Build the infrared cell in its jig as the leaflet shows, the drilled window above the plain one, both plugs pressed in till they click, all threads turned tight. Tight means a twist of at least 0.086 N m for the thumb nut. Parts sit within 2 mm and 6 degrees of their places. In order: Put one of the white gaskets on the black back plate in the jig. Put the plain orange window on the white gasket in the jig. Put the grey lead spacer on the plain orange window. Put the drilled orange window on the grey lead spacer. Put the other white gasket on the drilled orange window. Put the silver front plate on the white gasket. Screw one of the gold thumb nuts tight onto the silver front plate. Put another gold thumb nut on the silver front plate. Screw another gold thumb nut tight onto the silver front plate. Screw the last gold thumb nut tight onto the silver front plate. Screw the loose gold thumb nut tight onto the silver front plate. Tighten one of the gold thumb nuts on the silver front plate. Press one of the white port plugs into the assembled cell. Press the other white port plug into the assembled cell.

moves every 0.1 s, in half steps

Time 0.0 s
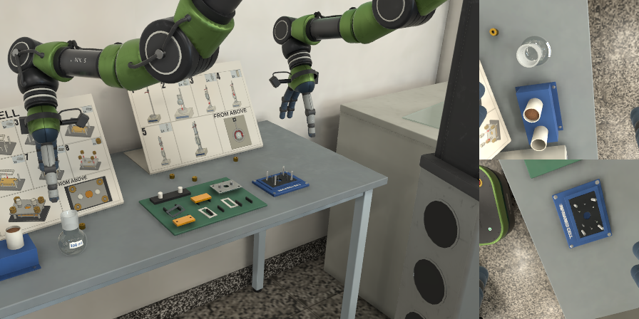C524 R541619581500600500463500593126t500425646i512574647m488574647e587535533 L408619488500600500537500407126t500575645i512426647m488426647e477547465

R504498498t500501500i500499500m500499500 L503498499
R497500498502492508500t500509500i500491500m500491500 L502490489504506500500
R484506500506478522500t500512500i500488500m500488500 L499480474509516501500
R470508496510456538500t500511500i500489500m500489500 L499462446515530502500
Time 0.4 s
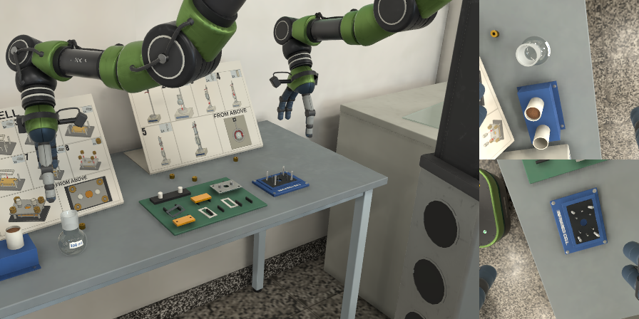C524 R540619581496600501459497591116t500433646i512565647m488565647e588537532 L408618487500600502534502406126t500575645i512426647m488426647e478548463

R459508490515434553500t500510499i500490499m500490499 L507444418520544502500
R458500480520418561500t500511500i500489500m500489500 L520426393519552504500
R464492471524410561500t500511500i500489500m500489500 L536416382513556505500
R475484460527404556500t500512500i500488500m500488500 L549410378506554506500
